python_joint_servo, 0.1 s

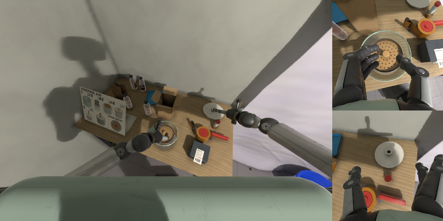R joints 1 68 -27 108 -17 -37 173, 573 -421 216, 72 -6 -69, -9 -100 -1, 126, tips 0 -75 145, 23 100 131, 0 74 146, -23 102 130. L joints 2 35 -50 127 -9 -60 128, 420 23 203, 56 -37 -74, -56 -83 -1, 40, tips 0 29 145, 23 -28 146, 0 -28 146, -23 -28 147. Torso joints 934. Base. Head 0 54. Camera 126 -2 850, 58 0 -81, 0 -100 0
right.servo_j([0.023, 1.179, -0.475, 1.893, -0.294, -0.641, 3.011])
right.gripper.move(0.126)
right.move_thumb(0.000, -0.075, 0.145)
right.move_index(0.023, 0.100, 0.131)
right.move_middle(0.000, 0.074, 0.146)
right.move_ring(-0.023, 0.102, 0.130)
left.servo_j([0.035, 0.617, -0.867, 2.218, -0.151, -1.055, 2.232])
left.gripper.move(0.040)
left.move_thumb(0.000, 0.029, 0.145)
left.move_index(0.023, -0.028, 0.146)
left.move_middle(0.000, -0.028, 0.146)
left.move_ring(-0.023, -0.028, 0.147)
torso.move(0.934)
base.move(0.000, 0.000, 0.000)
head.move(0.000, 0.951)

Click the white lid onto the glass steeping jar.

right.servo_j([0.035, 1.141, -0.473, 1.857, -0.295, -0.634, 2.975])
right.gripper.move(0.119)
right.move_thumb(0.000, -0.068, 0.144)
right.move_index(0.023, 0.102, 0.129)
right.move_middle(0.000, 0.066, 0.147)
right.move_ring(-0.023, 0.102, 0.129)
left.servo_j([0.028, 0.624, -0.826, 2.227, -0.204, -1.060, 2.276])
left.move_index(0.023, -0.028, 0.147)
left.move_middle(0.000, -0.029, 0.147)
